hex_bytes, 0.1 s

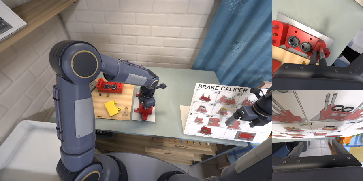R 493 539 242, 0 100 0, 100 0 -8, 100. L 56 597 374, 0 100 0, 28 0 -96, 8. Base. Head 12 50. Camera 1501, 0 77 64, 100 0 0

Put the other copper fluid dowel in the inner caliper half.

8008008008008008001768017FF7F4800800800D6B800800800800800
